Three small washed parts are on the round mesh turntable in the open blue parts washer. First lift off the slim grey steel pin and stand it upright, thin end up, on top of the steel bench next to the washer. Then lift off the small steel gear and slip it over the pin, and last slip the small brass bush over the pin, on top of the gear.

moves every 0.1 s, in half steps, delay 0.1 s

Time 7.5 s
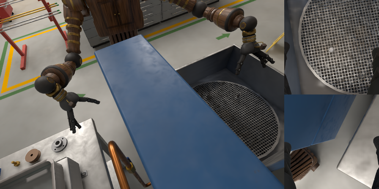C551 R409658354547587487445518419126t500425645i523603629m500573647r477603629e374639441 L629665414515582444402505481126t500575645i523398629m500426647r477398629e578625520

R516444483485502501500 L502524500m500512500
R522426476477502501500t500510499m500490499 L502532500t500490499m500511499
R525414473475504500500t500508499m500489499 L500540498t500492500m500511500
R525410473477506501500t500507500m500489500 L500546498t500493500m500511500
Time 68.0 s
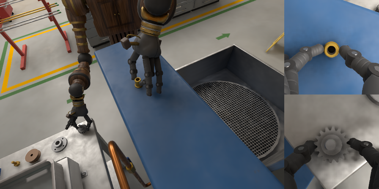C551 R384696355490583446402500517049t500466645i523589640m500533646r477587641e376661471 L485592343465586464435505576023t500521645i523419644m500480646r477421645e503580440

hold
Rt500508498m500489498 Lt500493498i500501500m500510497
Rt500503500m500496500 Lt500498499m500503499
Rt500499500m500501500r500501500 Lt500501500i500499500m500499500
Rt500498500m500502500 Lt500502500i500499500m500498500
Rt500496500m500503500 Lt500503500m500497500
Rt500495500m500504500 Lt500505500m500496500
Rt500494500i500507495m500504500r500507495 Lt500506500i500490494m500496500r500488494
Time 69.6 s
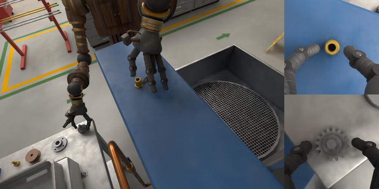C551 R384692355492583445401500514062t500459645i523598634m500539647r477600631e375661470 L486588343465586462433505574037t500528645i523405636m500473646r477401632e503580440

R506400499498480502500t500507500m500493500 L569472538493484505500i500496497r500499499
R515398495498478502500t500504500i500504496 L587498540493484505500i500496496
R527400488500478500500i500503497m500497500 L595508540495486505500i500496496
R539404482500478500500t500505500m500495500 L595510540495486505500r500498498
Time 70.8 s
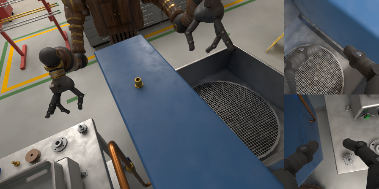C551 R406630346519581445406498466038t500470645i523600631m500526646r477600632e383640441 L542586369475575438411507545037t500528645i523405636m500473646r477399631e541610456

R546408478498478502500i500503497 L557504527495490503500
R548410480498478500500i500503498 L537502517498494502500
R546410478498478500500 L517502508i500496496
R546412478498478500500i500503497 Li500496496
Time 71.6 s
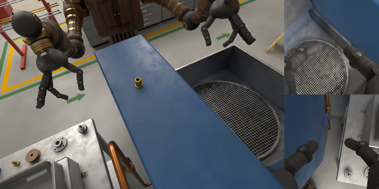C551 R429591336535580452423496436041t500470645i523603629m500528647r477602629e398606423 L556587375478572434408506538037t500528645i523401633m500473646r477399631e553612465

R588448500500478500500
R595464505502482502500
R600480513502482502500
R601490517500482502500
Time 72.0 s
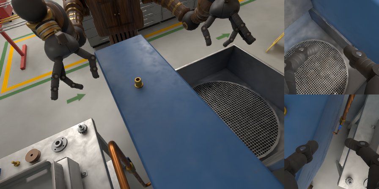C551 R449579336542581459435495424041t500470645i523603629m500528647r477602629e408589422 L556587375478572434408506538037t500528645i523401633m500473646r477399631e553612465

R602494519500484502500
R600498521502484500500
R592508519502484500500
R578520516502486502500
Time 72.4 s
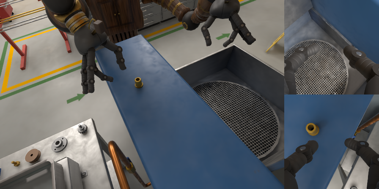C551 R472578340546582466446495416041t500470645i523603629m500528647r477602629e419580425 L556587375478572434408506538037t500528645i523401633m500473646r477399631e553612465

R547528509
R518530504
R502520500
hold
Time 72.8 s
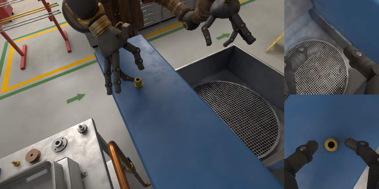C551 R484585342547583470451495413041t500470645i523603629m500528647r477602629e424579427 L557587375478572434408506538037t500528645i523401633m500473646r477399631e553612465

hold
hold
hold
hold
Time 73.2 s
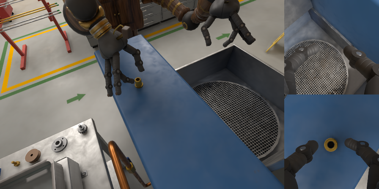C551 R484585342547583469451495413041t500470645i523603629m500528647r477602629e424579427 L556587375478572434408506538037t500528645i523401633m500473646r477399631e553612465

R500510500500498500500t500501500m500497499
R500520500t500505499i500497503m500492498r500497502
R500522502t500501500i500500501m500498500r500500501
R500520502t500505499i500498502m500494499r500499502
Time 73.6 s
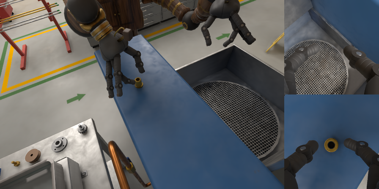C551 R484588342547583470452495413035t500471644i523602630m500524646r477601630e424583427 L556587375478572434408506538037t500528645i523401633m500473646r477399631e553612465

R500518502t500500501i500501499m500503501r500502499
R500514502i500501499
R500508502
hold
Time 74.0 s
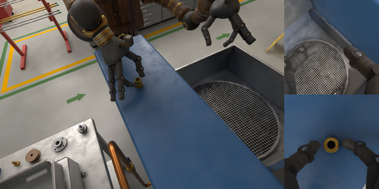C551 R484591342547583470452495413035t500472645i523601630m500525646r477602630e425586427 L556587375478572434408506538037t500528645i523401633m500473646r477399631e553612465

R500498500i500502498
hold
Rt500505500i500501499m500496500
Rt500506500m500495500
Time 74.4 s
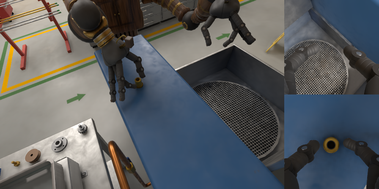C551 R484592342547583470452495413037t500472645i523601631m500526647r477603629e425586427 L556587375478572434408506538037t500528645i523401633m500473646r477399631e553612465

Rt500506500m500495500
Rt500506500i500502498m500495500
Rt500506500m500495500
Rt500502499m500498499
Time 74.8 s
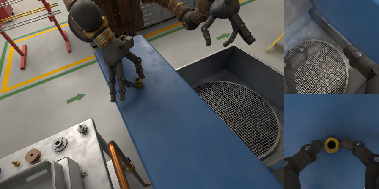C551 R484592342547583470452495413026t500478645i523600631m500521647r477603629e425586427 L556587375478572434408506538037t500528645i523401633m500473646r477399631e553612465

Rt500504498i500501499m500493497r500499501
Rt500507497i500498501m500487496r500496504
R500498502t500509496i500495504m500486495r500492507
R500486502t500509497i500494505
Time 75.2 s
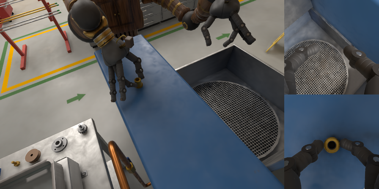C551 R484592342547583470452495413024t500479645i523597634m500520646r477600631e425586427 L556587375478572434408506538037t500528645i523401633m500473646r477399631e553612465

R500474502t500510497i500495504m500486496r500493505
R500468502t500509497i500497502r500493505
R500472502i500497502
R500484502m500486495r500493504
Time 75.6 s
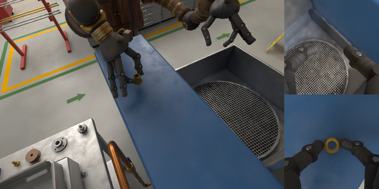C551 R484587342547583470452495412023t500479645i523590639m500520647r477591638e424582427 L556587375478572434408506538037t500528645i523401633m500473646r477399631e553612465

R498494500i500498501
hold
Ri500497502r500495503
R498500502i500496502r500495503
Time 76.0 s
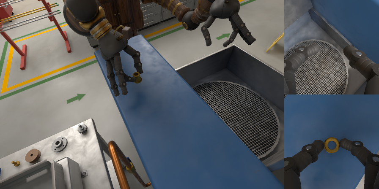C551 R484585342547583470452495413023t500479645i523588640m500520646r477585642e424580427 L556587375478572434408506538037t500528645i523401633m500473646r477399631e553612465

R484498500498502500500
R464494496498506500500
R438490492498510498500i500497501r500499500
R416490489498514498500i500496502 L498498500
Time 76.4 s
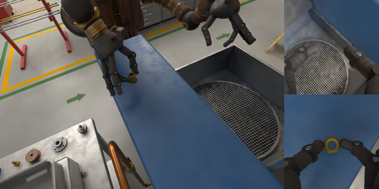C551 R478585341546582467449495414023t500479645i523584643m500520646r477581644e423583426 L557587375478572434408506538037t500528645i523401633m500473646r477399631e553612465

R403488486498516498500
R401486485498516498500i500496502r500498501
R400490487498516498500
R402496490498516498500
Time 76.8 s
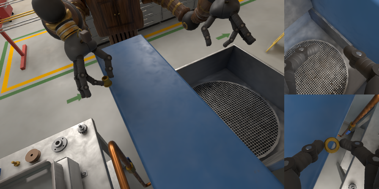C551 R457582338544581460439495421023t500479645i523580645m500520646r477579645e414591423 L556587375478572434408506538037t500528645i523401633m500473646r477399631e553612465

R402510496498518498500
R403524500498520500500
R410542506500524502500
R421556515501528506500
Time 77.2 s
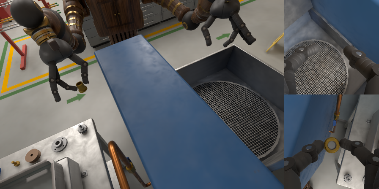C551 R435586337538580453428494431023t500479645i523578645m500520646r477578645e402600422 L556587375478572434408506538037t500528645i523401633m500473646r477399631e553612465

R433570522503528507500
R445576524501526506500
R451582528501526506500
R451584528501526506500
